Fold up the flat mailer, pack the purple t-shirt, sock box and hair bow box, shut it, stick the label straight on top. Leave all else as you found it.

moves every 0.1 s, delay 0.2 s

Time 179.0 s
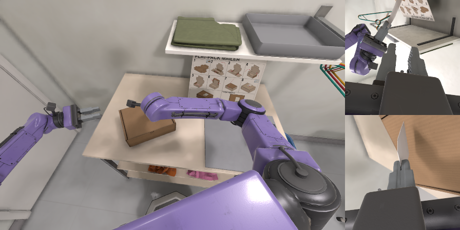C553 R475623354480572566508569428000e568599325 L416621343592512537467474591022e376593242 E480554

R483509499516485504500
hold
hold
hold
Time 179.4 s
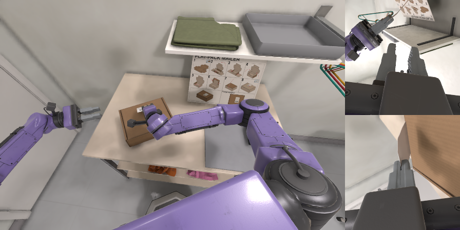C553 R464628353456548576519587455000e571597325 L416620343592512537467474591022e376593242 E480554

hold
R500509502506500503500e500501500 L519506510494499510478
R500518502511500505500e498504499 L538512521488499520500
R502525499512500505500e497503500 L555516530483499530500
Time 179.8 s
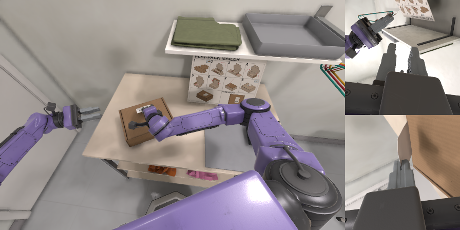C553 R464628353454546576519588457000e572596325 L416620343592512537467474591022e376593242 E480554

R504527495e493493504 L561518534481499534500
R505527492505500502500e488483509 L562518535481498536500
R505526490e484477511 L560517534481498536500
R504525491e482479510 L559517534481497536500
